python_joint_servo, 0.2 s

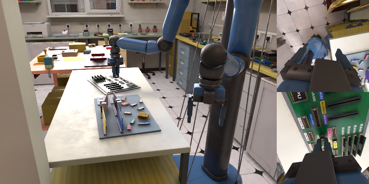R joints 38 8 89 0 -97 -134, 405 -466 47, 0 0 -100, 99 12 0, 13. L joints 28 -6 118 0 -111 25, 354 365 114, 1 1 -100, 81 -59 0, 94. Torso joints 805. Base. Camera 827 879 477, -37 -85 -37, -92 40 0
right.servo_j([0.656, 0.148, 1.553, 0.000, -1.701, -2.344])
right.gripper.move(0.013)
left.servo_j([0.497, -0.103, 2.052, -0.004, -1.933, 0.443])
left.gripper.move(0.094)
torso.move(0.805)
base.move(0.000, 0.000, 0.000)

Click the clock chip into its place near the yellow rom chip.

right.servo_j([0.658, 0.146, 1.541, 0.000, -1.688, -2.345])
right.gripper.move(0.000)
